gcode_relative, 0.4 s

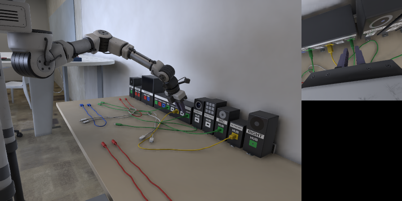R 878 -86 86, 51 -1 -86, -2 -100 0, 22. Base. Camera 212 -796 380, 53 81 -25, 84 -54 4

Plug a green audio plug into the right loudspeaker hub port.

G91 G1 X-48.6 Y12.6 Z15.9 A-0.4 B0.6 C-30.8 S21.5
